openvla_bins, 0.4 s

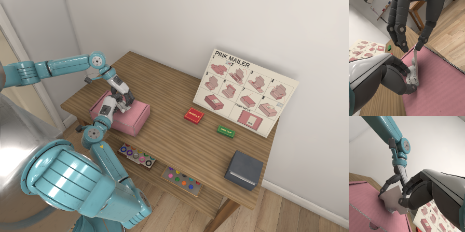R -250 -54 925, 16 -14 98, 24 -95 -18, 21, tips 15 27 124, 21 63 126, 4 63 125. L -249 -69 1016, -8 64 76, -93 -33 18, 38, tips 15 -20 125, 21 -73 125, 4 -74 125. Base. Camera 841, 8 -64 -76

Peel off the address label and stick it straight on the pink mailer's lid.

168 161 139 117 135 142 46 128 130 128 128 128 128 128 128 128 132 122 133 128 128 128 99 128 128 128 128 128 128 128 128 128 128 128 128
